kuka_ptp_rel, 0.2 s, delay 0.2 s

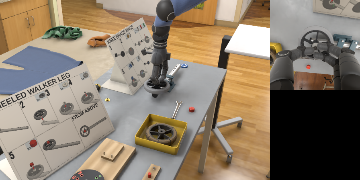R joints 128 29 -142 103 -53 25 -131, 790 -254 918, -1 1 -100, 29 -96 -1, 2, tips 0 -14 158, 15 14 160, -15 6 158. Torso joints 602. Base. Camera 116 740 1585, 55 -66 -51, -77 -64 1

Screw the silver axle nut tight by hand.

PTP_REL {A1 -1.34, A2 1.07, A3 2.57, A4 -0.30, A5 -2.10, A6 -0.91, A7 20.39}
GRIP(0.0)
